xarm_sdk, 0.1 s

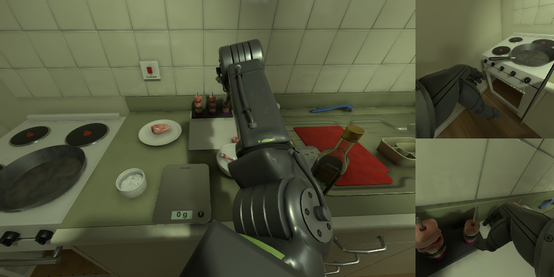R 412 -790 88, 40 -9 -91, -23 -97 0, 23, tips 13 14 104, 12 62 105, 6 38 53, -9 35 47, -18 35 43. L 459 293 211, 9 -46 -88, -98 -18 0, 72, tips 13 3 104, 18 -82 105, 4 -82 105, -11 -82 102, -23 -83 89. Base. Head -58 40. Camera 99 -74 498, 41 -65 -64, -85 -53 0
right.set_servo_cartesian([412.2, -790.2, 87.8, -179.8, -24.0, -13.7])
right.set_gripper_position(246)
right.move_thumb(12.6, 14.0, 104.5)
right.move_index(12.2, 61.9, 105.5)
right.move_middle(5.6, 37.9, 52.8)
right.move_ring(-8.8, 35.4, 47.4)
right.move_little(-18.3, 34.9, 43.3)
left.set_servo_cartesian([459.3, 293.0, 211.1, -179.8, -28.1, -79.7])
left.set_gripper_position(763)
left.move_thumb(12.7, 3.0, 104.2)
left.move_index(18.0, -82.0, 104.9)
left.move_middle(3.6, -82.0, 105.2)
left.move_ring(-10.9, -82.1, 102.0)
left.move_little(-23.2, -82.5, 88.7)
base.move(0.0, 0.0, 0.0)
head.move(-57.9, 39.9)

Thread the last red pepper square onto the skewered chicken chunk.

right.set_servo_cartesian([368.8, -756.0, 87.9, -179.7, -23.9, -13.8])
right.set_gripper_position(356)
right.move_thumb(12.6, 8.0, 104.5)
right.move_index(12.2, 71.3, 105.4)
right.move_middle(5.6, 35.9, 58.8)
right.move_ring(-8.8, 34.4, 52.4)
right.move_little(-18.2, 33.8, 46.2)
left.set_servo_cartesian([458.8, 293.8, 211.2, -179.8, -28.2, -79.7])
left.move_index(18.1, -81.8, 104.9)
left.move_middle(3.6, -82.6, 105.2)
left.move_little(-23.1, -82.7, 88.6)
base.move(-0.1, 0.0, 0.0)
head.move(-57.8, 39.9)
